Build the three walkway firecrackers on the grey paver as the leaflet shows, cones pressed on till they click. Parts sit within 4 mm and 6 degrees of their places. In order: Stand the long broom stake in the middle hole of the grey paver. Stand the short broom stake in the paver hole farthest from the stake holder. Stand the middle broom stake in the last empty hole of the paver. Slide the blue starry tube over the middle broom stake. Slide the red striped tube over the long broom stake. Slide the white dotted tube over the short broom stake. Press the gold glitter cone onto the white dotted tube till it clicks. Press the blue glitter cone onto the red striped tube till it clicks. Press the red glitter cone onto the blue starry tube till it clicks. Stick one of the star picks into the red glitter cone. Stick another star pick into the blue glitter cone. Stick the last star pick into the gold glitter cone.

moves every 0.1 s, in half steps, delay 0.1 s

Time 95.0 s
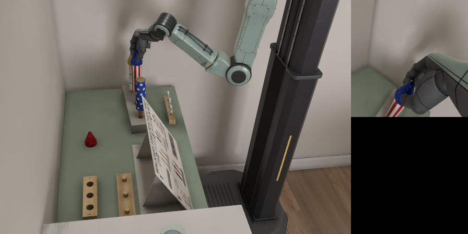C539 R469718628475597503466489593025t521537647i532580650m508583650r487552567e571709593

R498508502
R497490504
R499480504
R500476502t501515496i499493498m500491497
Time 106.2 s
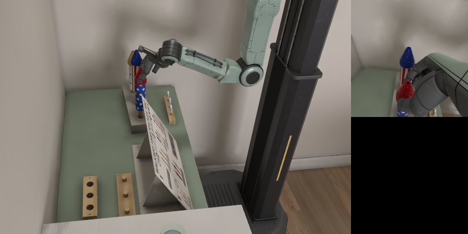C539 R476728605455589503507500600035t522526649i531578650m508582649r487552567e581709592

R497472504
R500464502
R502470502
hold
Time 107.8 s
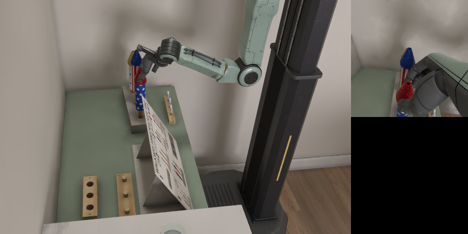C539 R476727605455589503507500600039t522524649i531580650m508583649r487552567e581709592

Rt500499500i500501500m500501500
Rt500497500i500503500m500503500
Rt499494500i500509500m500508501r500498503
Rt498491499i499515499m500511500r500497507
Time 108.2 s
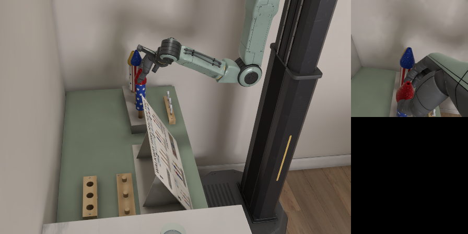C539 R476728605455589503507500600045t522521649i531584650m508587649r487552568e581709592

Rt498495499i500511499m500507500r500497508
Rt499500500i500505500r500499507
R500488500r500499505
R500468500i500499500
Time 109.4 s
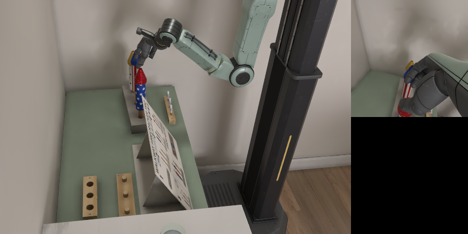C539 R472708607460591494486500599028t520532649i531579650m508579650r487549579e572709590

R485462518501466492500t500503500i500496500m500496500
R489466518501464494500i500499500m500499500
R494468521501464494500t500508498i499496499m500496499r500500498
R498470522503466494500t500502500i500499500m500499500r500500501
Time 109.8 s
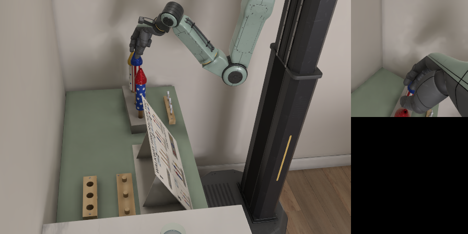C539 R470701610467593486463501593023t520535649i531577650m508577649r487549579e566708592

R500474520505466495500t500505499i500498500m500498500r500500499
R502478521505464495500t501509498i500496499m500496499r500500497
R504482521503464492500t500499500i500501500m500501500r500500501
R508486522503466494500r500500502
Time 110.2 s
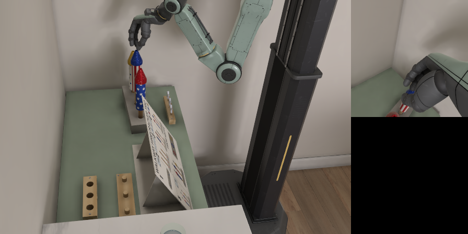C539 R471696615476595481439500579012t520542647i530574649m508574649r487549577e562708595

R512488522505466495500
R517494521507466495500
R519498520507464495500
R521502518505464495500
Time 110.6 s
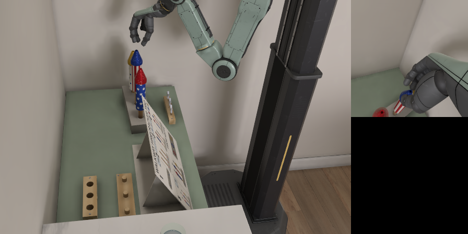C539 R475695620486597480418500557021t519536648i531577650m508577649r487549580e561707598

R523508518505466497500
R527516519507466497500
R532522516507464497500
R536530513507464497500
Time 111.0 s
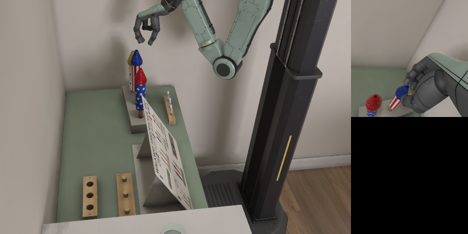C539 R481698623493598482406500535021t519536648i531577650m508577649r487549580e564708600

R541542511507466497500
R543552510507466497500
R548566504506466499500
R551582501506468499500
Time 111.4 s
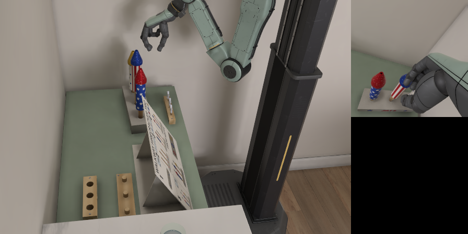C539 R492712626499599486400500506021t519536648i531577650m508577649r487549580e574709596

R550590495506474499500
R546594490506478499500
R541596487504482501500
R535598484504486501500
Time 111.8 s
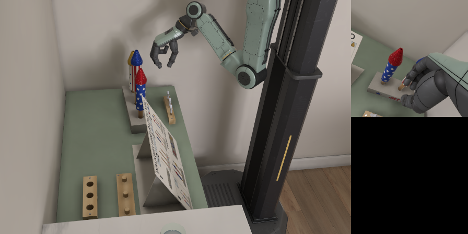C539 R502733624501599489401500490021t519536648i531577650m508577649r487549580e588709584

R529600483504490501500
R526600480502492500500
R522598481
R517594485502498500500
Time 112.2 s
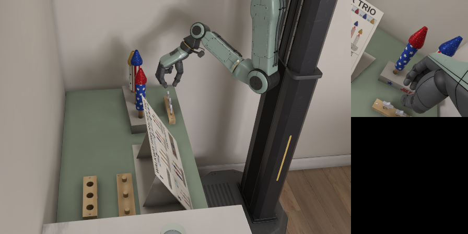C539 R507753620501600491401500485021t519536648i531577650m508577649r487549580e596707576

R512578488
R505554493
R501530496
hold
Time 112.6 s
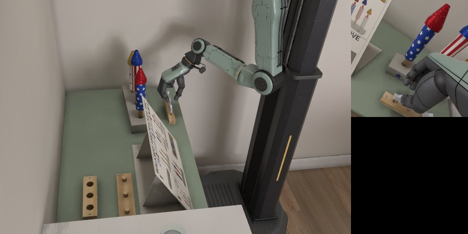C539 R508766618501600491401500484021t519536648i531577650m508577649r487549580e599706573

R500500500
hold
hold
R500506502498500498500
R499514506495498495500i500501500
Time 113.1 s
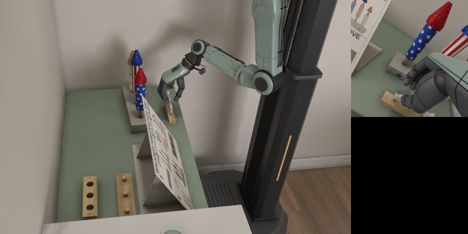C539 R509767618502600490401501484021t519536648i531577650m508577649r487549580e599706574

R497528506495498495500t500503500i500497500m500497500
R500544502496500497500t500504500i500496500m500496500
R500546500m500496500
R502540498t500503500i500496500m500496500
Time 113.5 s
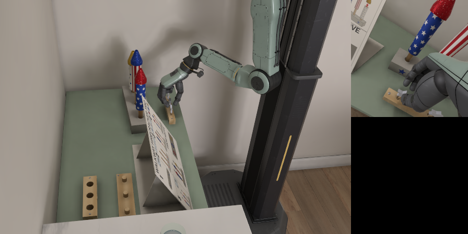C539 R508775619504599488401502484015t520539648i531573650m508573649r487549580e596707576

R502526498500500500500t500503500i500496500m500496500
Ri500496500m500496500
Rt500503500i500496500m500496500
Rt500503500i500496500m500496500
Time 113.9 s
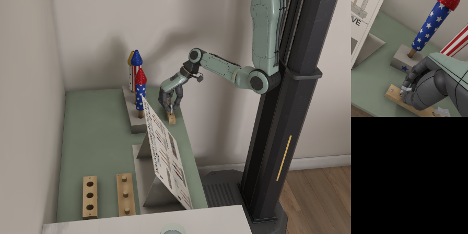C539 R509778619504599488401502484007t520542648i531569650m508569650r487549580e596707576

Rt500503500i500495500m500496500
Rt500501500i500499500m501500500
Rt500505498i499499499m500499499r500500499
Rt501509497i499498498m500497498r500500496
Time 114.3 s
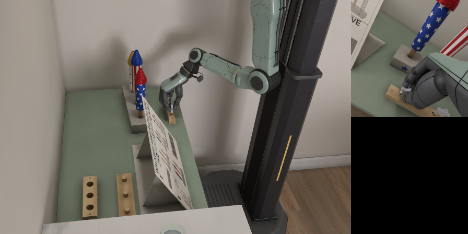C539 R509778619504599488401502484005t520543648i530567650m508567650r487549579e596707576

Rt501510497i499496498m499496498
R500490500m499495498r500500496
R498476500i499495499r500500497
R498458502r500500497
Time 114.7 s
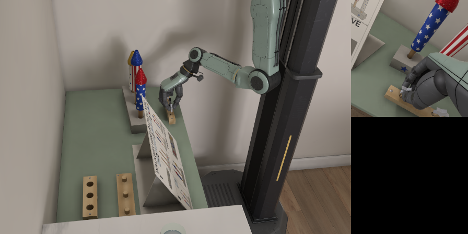C539 R508775619504599488401502484004t520544648i530567650m508567650r487549575e596707576

R498438502m500496498r500500497
R494422501r500501497
R486410500
R483402493500498500500r500501497
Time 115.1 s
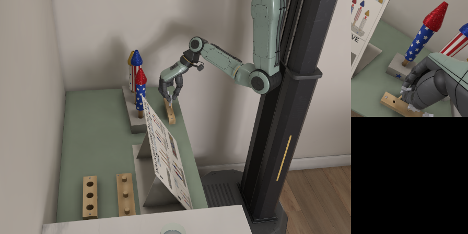C539 R507759619504599488401502484004t520544648i530567650m508567649r487550571e596707576

R486402485500496500500
R489402480500496500500
R488402476502496500500r500501498
R483404473502494502500
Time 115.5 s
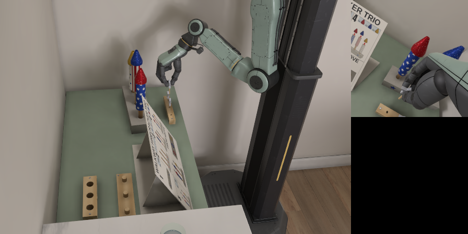C539 R504734614503599490402501481004t520544648i530567650m508567649r487551568e594708580

R476408473500494502500
R466410476500496500500
R456414476500496500500
R443420478
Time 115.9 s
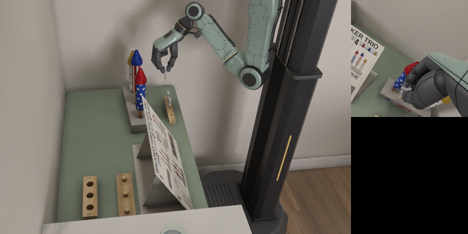C539 R496714608503600492403501478004t520544648i530567650m508567649r487551567e584709589

R434428480500496502500
R426440485
R421454486
R431472490
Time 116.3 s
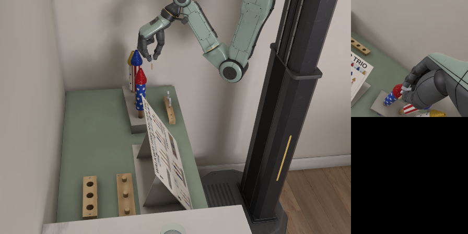C539 R481703605502600492403500476004t520544648i530567650m508567649r487551567e563708599

R450490495
R472500497
R492500499
hold
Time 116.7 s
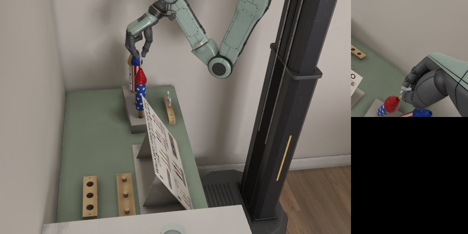C539 R474702604503600492403500476004t520544648i530567650m508567649r487551567e557706600

hold
R500502500
R502504500501500506500
R504506501502500511500
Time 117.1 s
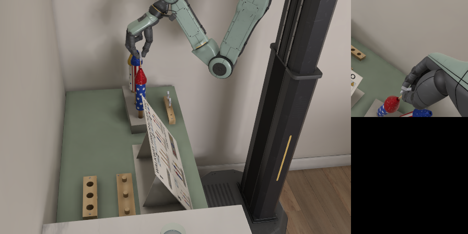C539 R474702604499600492403497476004t520544648i530567650m508567649r487551567e559707600

R506508499
R502510498501500504500
R500512500
R500514500
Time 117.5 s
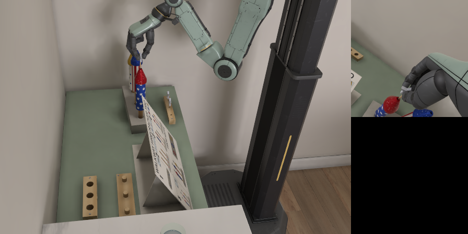C539 R475704604496600493403495476004t520544648i530567650m508567649r487551567e563708598

hold
R500502500
hold
hold
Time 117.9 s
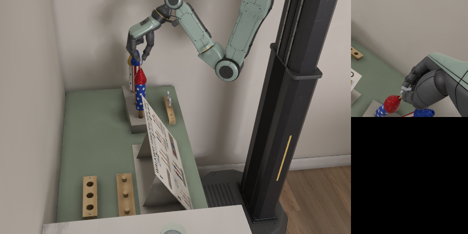C539 R474705604496600493403495476004t520544648i530567650m508567649r487551567e564708598

R500510500
R500520500498500498500
R500518500
R500512500t500506499i500496499m500497499r500501500
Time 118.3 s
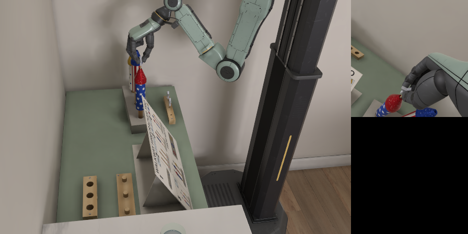C539 R474709604498600492403496476004t520544648i530567650m508567649r487551567e566708597

R500510500t500502500i500499500m500499500r500501500
R500508500t500500499i500501500m500501500r500499500
Rt500500499r500499500
Rt500499500i500501500m500501500
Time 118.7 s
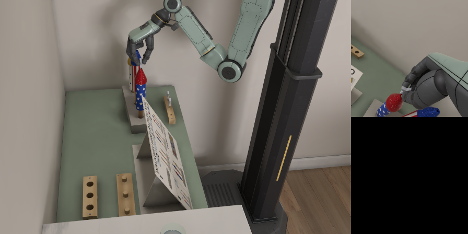C539 R474710604497600492403496476006t520543648i531568650m508568650r487551567e567708597

Rt500499500i500501500m500501500
Rt500497500i500503500m500503500
Rt500493500i500508500m500508500r500499504
Rr500499506
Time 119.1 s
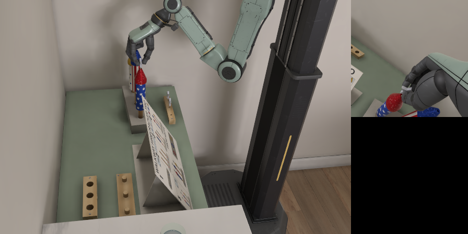C539 R474710604497600492403496476017t519538648i531574650m508574650r487550569e567708597

Rt500497500r500497508
R500486500t500499500r500499507
R500466500r500500506
R500458502
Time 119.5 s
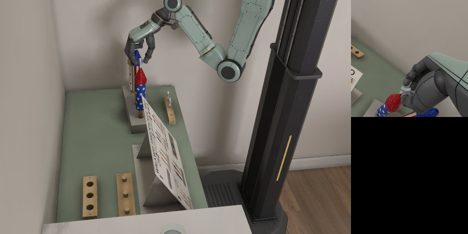C539 R474705604497600492403495476022t519536648i531576650m508576650r487549578e564708598

R504464503r500500502
R518476513502500500500
R538490529504500501500
R557508545506502499500
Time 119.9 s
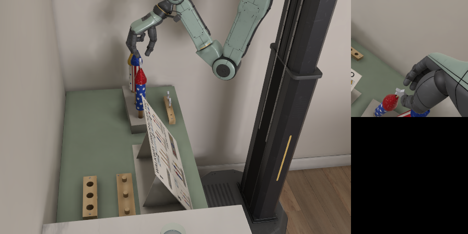C539 R480701609497600494403495476022t519535648i531577650m508576650r487548579e563708599

R569524559506504499500
R570540565508502499500
R563554566508502499500
R554566564508504499500
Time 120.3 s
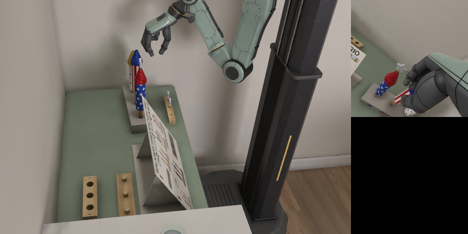C539 R493709622496600499402496478022t519535648i531577650m508576650r487548579e576709595

R546574563508504499500
R536582559510502500500
R529590556511502498500
R522594551511504498500
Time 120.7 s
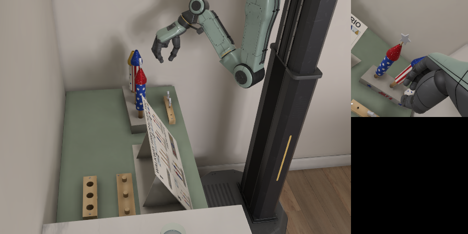C539 R502729637496600505402497480022t519535648i531577650m508576650r487548579e584709587

R514598545510504500500
R510602536512504500500
R507604528512504500500
R505602517510502500500
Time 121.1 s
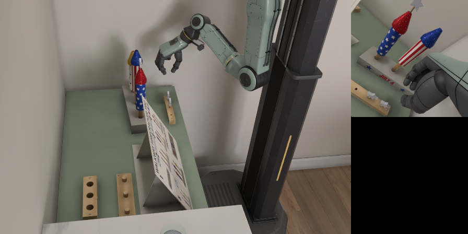C539 R504749644496599512402498483022t519535648i531577650m508576650r487548579e588708582

R505598509
R502578502504500501500
R500554500
R500528500
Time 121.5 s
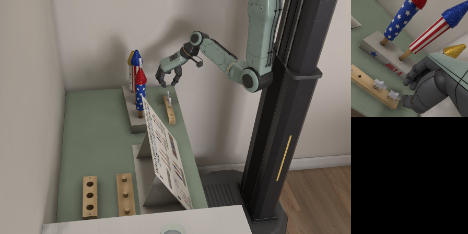C539 R505767645496599514401499483022t519535648i531577650m508576650r487548579e589708580

R500510500
hold
hold
R498512500
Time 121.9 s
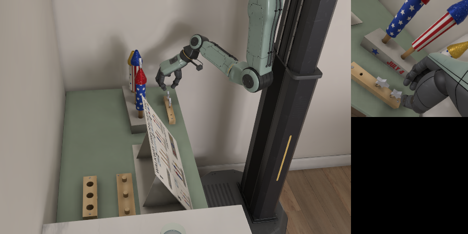C539 R505767645496599515401499483022t519535648i531577650m508576650r487548579e589708580

R498526498i500497500m500498500
R498536498t500504501i500494500m500495500
R500540498i500494500
R500534500t500504500i500493499m500495500
